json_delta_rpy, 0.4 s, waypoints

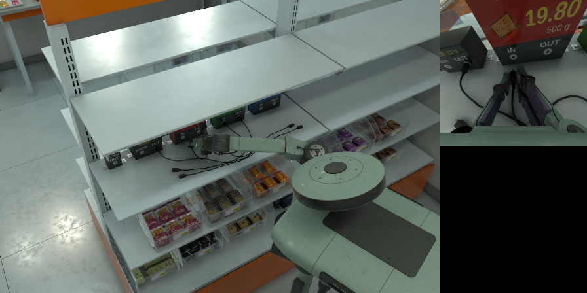R 835 -137 49, 81 -13 -57, -30 -93 -21, 12. Base. Camera -132 809 1251, 48 -57 -67, -76 -65 1

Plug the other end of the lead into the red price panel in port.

{"arm": {"position": {"x": 5.6, "y": -2.4, "z": 1.5}, "rotation": {"roll": -0.1, "pitch": 0.0, "yaw": 0.1}, "grip": 0.00}}
